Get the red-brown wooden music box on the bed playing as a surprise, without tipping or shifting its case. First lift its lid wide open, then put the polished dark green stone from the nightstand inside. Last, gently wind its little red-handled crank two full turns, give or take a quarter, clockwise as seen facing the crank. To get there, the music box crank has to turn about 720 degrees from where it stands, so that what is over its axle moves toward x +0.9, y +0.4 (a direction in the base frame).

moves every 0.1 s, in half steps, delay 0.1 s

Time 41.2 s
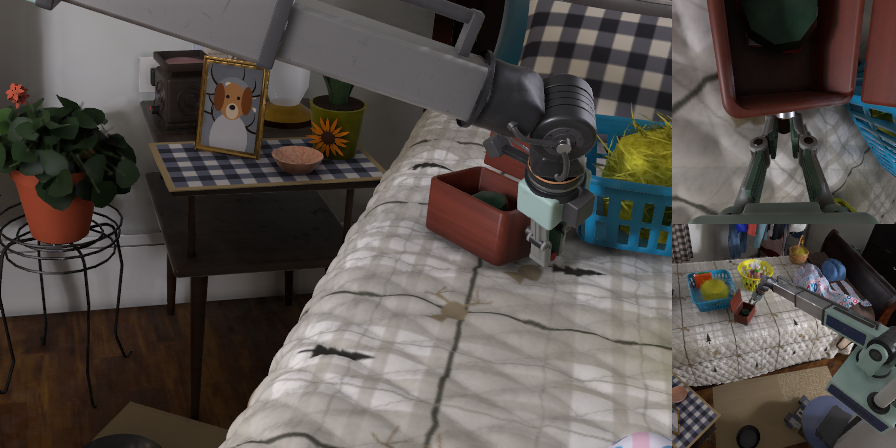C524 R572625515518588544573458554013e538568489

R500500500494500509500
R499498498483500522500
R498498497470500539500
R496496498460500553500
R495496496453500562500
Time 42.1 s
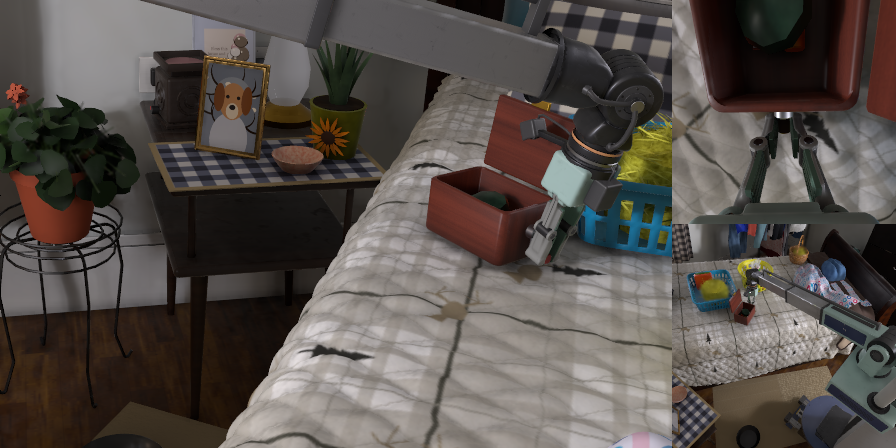C524 R571625514476596512580512559014e561564505

R496496498466500547500
R497498499477500531510
hold
hold
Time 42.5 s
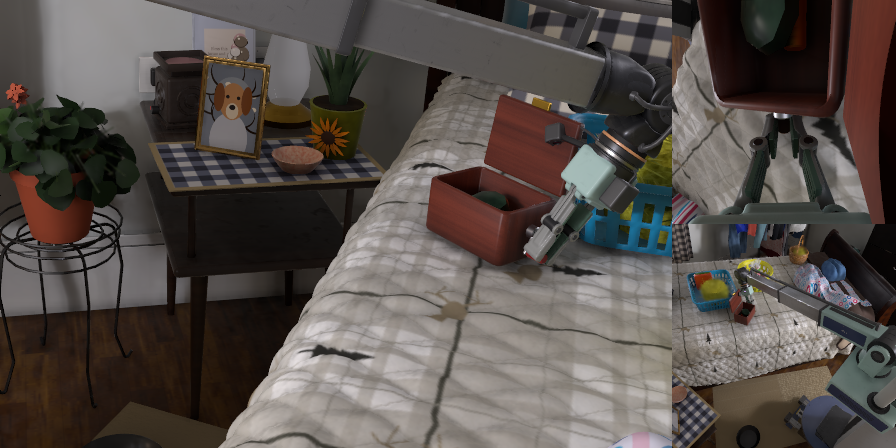C524 R571624514449586492571547553014e576570515

hold
hold
hold
R499500498508500490500
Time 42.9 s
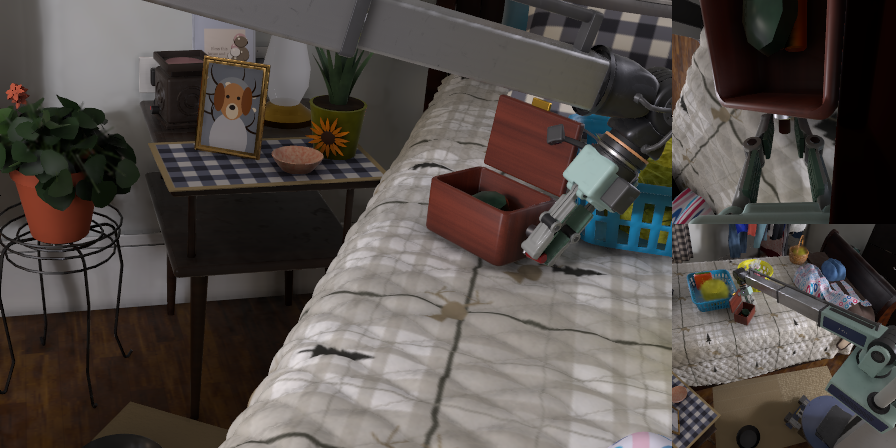C524 R571624514447584490569550552024e577571516

R498498497521500473500
R494498494540500447500
R491498494560500423500
R490500495572500404500
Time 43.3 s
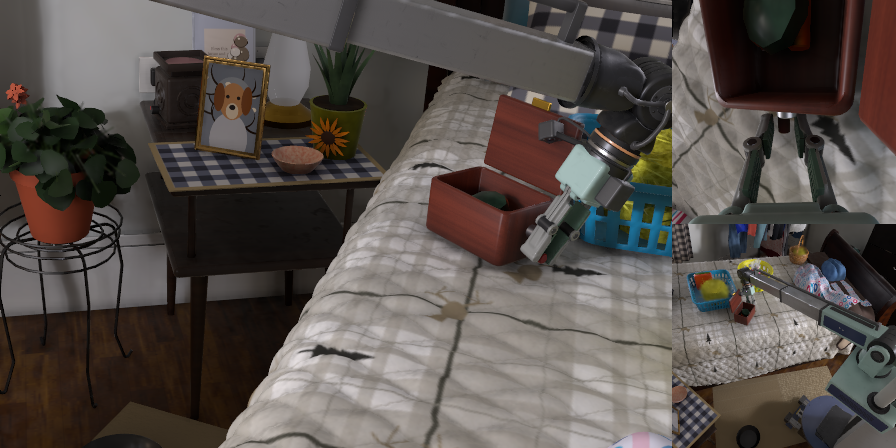C524 R570624513462592502576530557024e571567511

R490500492580500394500
R491498494575502397500
R495498491564502413500
R498496492546504437500
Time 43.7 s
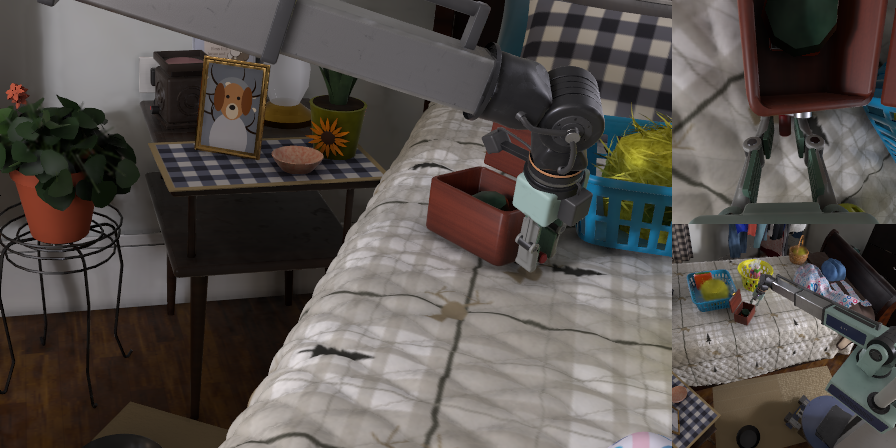C524 R569625513515589543573461556024e540566490

hold
R500500496511502484500
hold
hold
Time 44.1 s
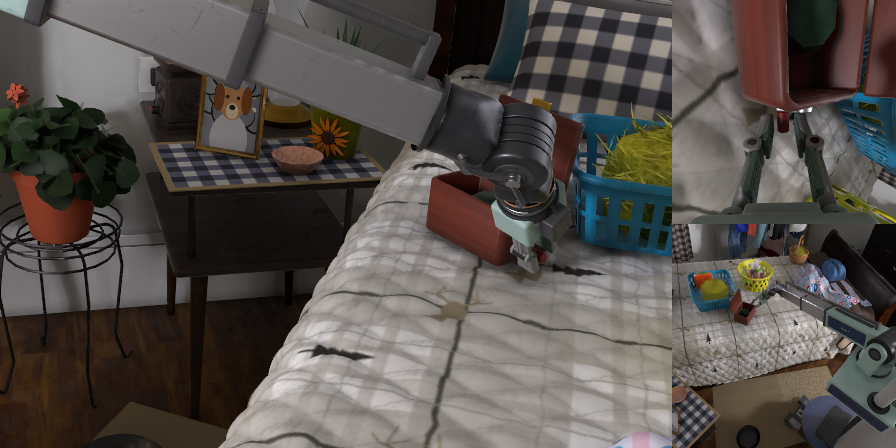C524 R568624512533577555563439547024e526573481

hold
R498500501500500500495
R498502501500500500476
hold
hold
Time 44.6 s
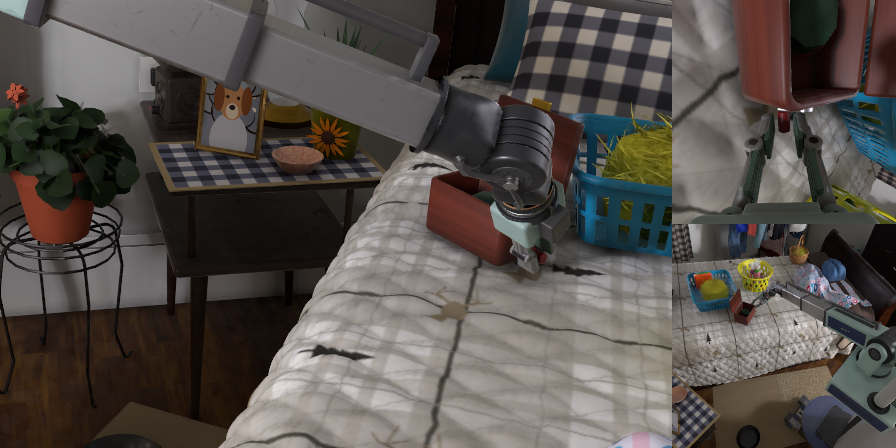C524 R568625512534576555563438547015e525573481

hold
R499500498499500503500
R499498498491500512500
R498494497481500526500
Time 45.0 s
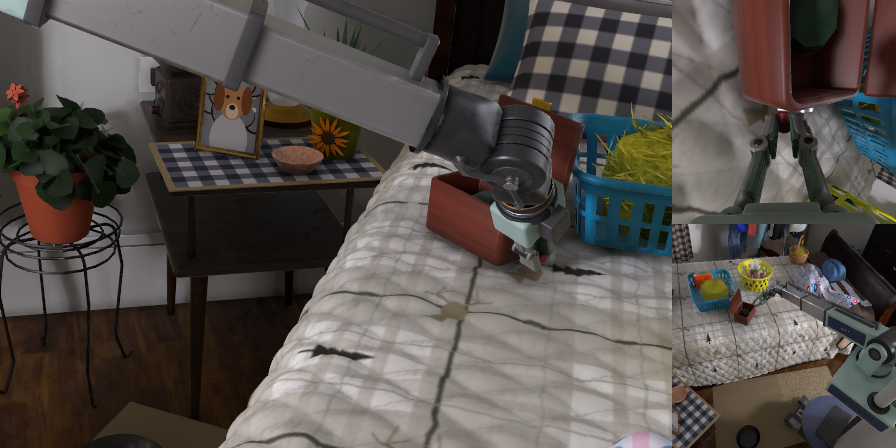C524 R568624512533577555563439547013e525573481

R496490498470498539500
R496488498462498549500
R497488499460498553500
R499488498457500557500
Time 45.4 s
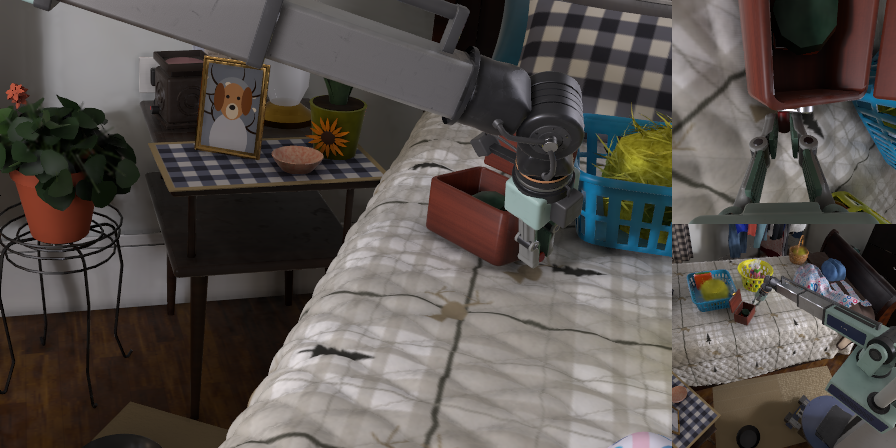C524 R568623511514590541574463556013e534567486

R500488500457500557500
R501488502457500557500
R504488502457500557500
R504488502457500557500
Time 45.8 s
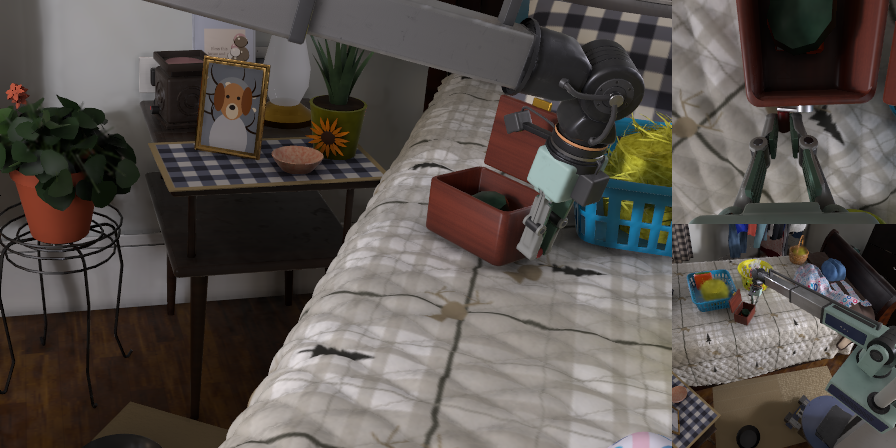C524 R568621511484597518580502560013e550561497

R505490504457500557500
R505490504460500553500
R505494504468500543500
R504498502477500531510
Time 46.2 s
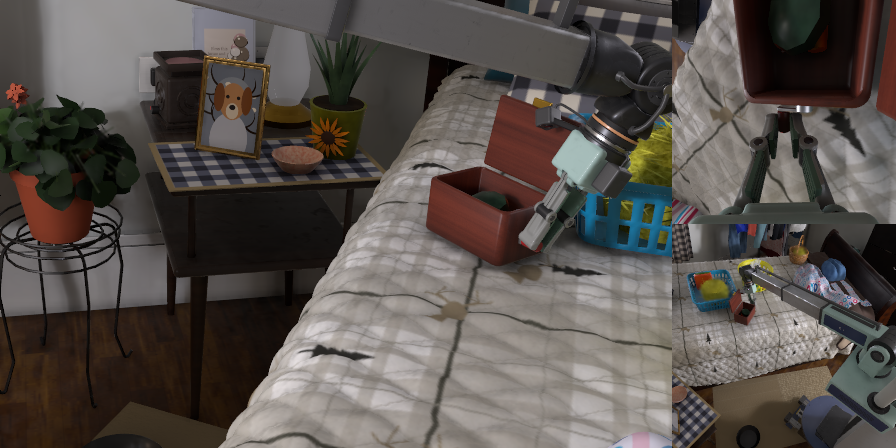C524 R568619512454589495573541554013e568563510

R502500503487500517500
R501502502
hold
R500500500503498498500
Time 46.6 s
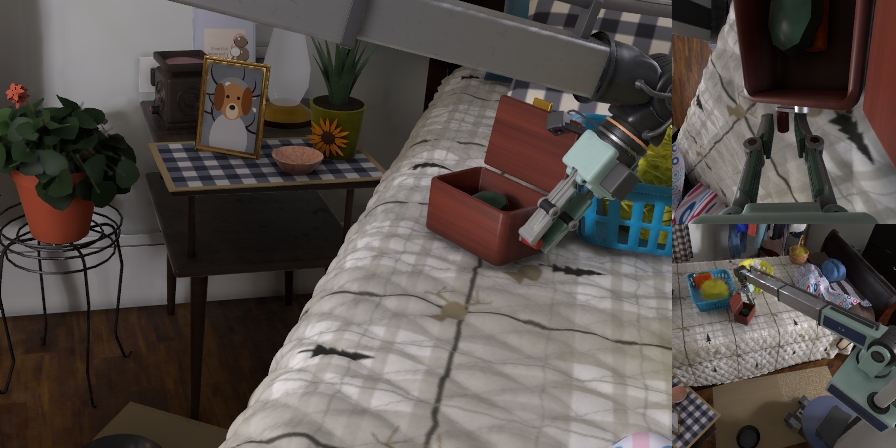C524 R569619512445582489568553550024e576566515

R499500498514498484500
R496500498527500467500
R492498495543500443500
R491498494558500422500
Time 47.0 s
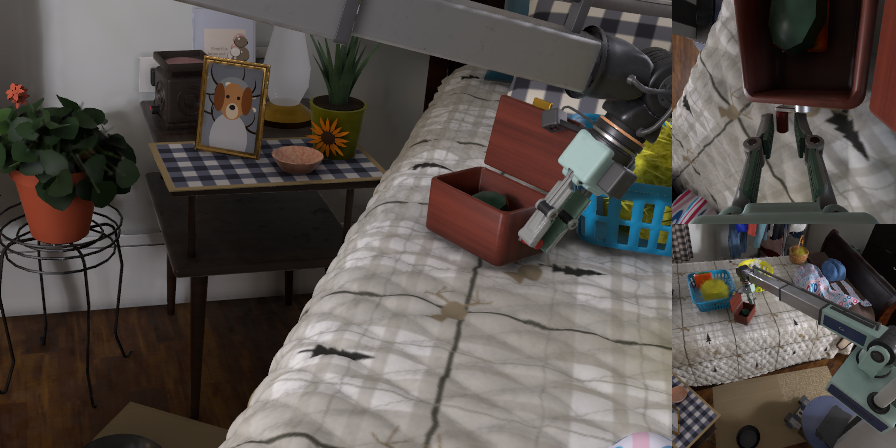C524 R568619512453588496573541555024e573564512

R491498494572500404500
R491500494582500393500
R491500494581502391500
R493500493575502397500
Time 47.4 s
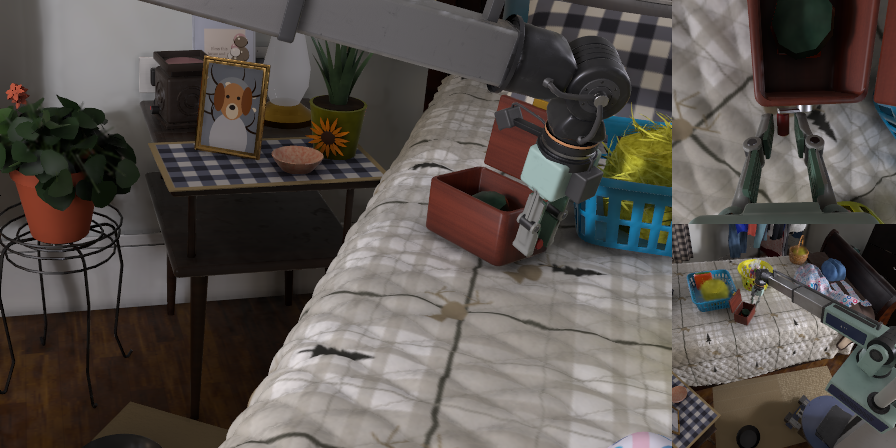C524 R567619511502594534577477559024e546559494

R495500491562504415500
R496500490550502432500
R498500492532502457500
hold
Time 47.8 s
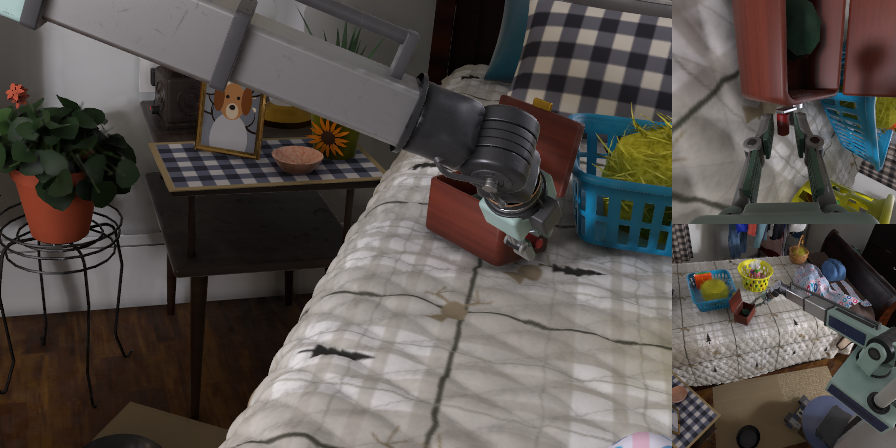C524 R566619510541566562555427541024e520572477

hold
hold
hold
R499500498500502500495
R496500498500502500476
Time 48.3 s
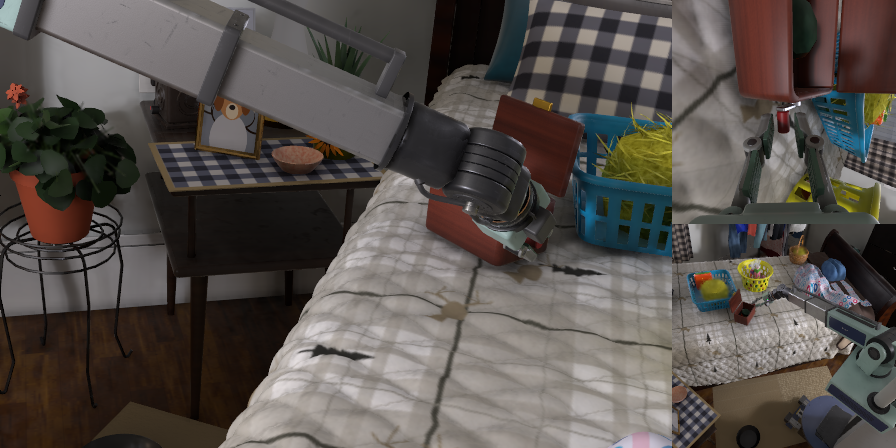C524 R566619510546561565550422538024e516576474

hold
hold
hold
R500498500497500502500
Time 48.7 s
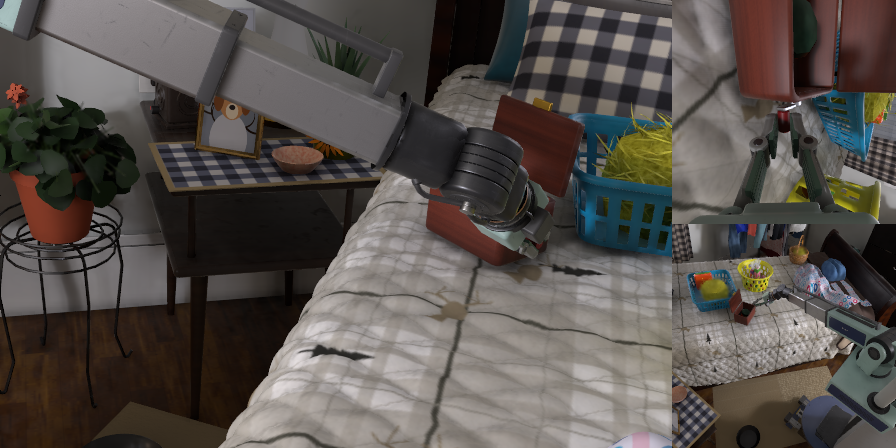C524 R565619509546561565551422537013e516576474

R501494502488500515500
R501488502477500531500
R503484505465500545500
R507480507457500557500
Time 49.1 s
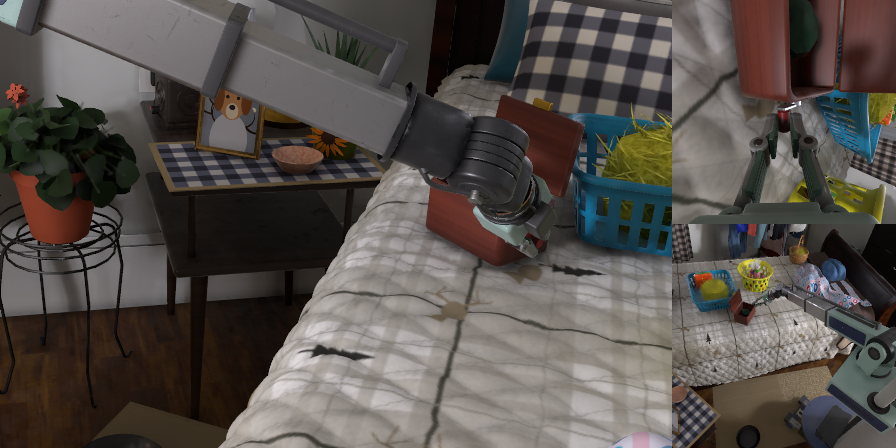C524 R565619510542567561556428541013e518573476

R511478510453500562500
R514480510451500565500
R516482511451500565500
R516484511449500566500
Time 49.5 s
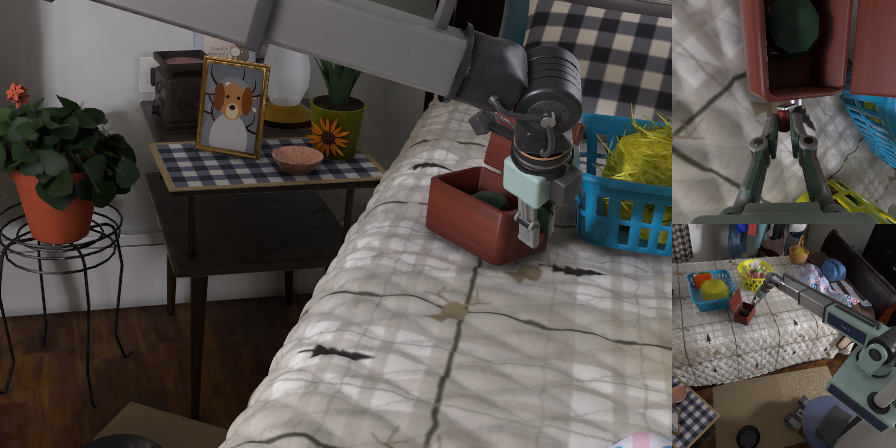C524 R567616511515590541574462555013e534559487

R517486513450500568500
R518490515450500568500
R519494516452500567500
R519496516453500564500
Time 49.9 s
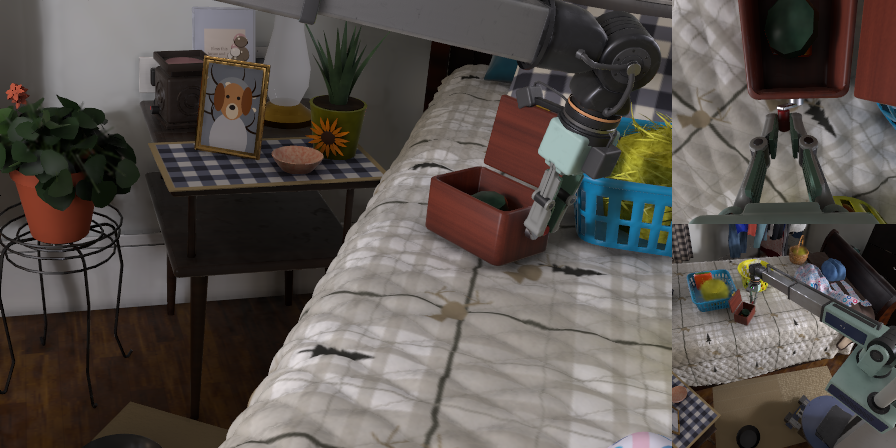C524 R569614512479597514580509559013e557554502

R516500514462500552500
R511502510472500538510
R506504506
R502504503494500509500
